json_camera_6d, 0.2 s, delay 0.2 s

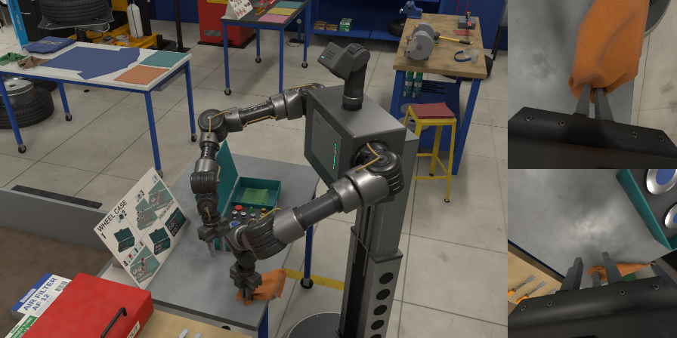R -132 301 1768, 14 89 43, 70 -39 60, 36. L -27 453 1718, 2 84 55, 77 34 -54, 10. Base. Camera 2168, -2 -84 -54
{"right": {"position": [-0.132, 0.301, 1.768], "rotation": [-0.706, -0.216, 0.675, 0.695, -0.394, 0.601], "gripper": 0.036}, "left": {"position": [-0.027, 0.453, 1.718], "rotation": [0.636, -0.431, 0.640, 0.771, 0.339, -0.539], "gripper": 0.010}, "base": [0.000, 0.000, 0.000]}

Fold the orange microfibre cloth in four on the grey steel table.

{"right": {"position": [-0.133, 0.302, 1.768], "rotation": [-0.706, -0.216, 0.675, 0.695, -0.394, 0.601], "gripper": 0.036}, "left": {"position": [-0.045, 0.453, 1.721], "rotation": [0.636, -0.432, 0.640, 0.772, 0.340, -0.537], "gripper": 0.029}, "base": [0.000, 0.000, 0.000]}
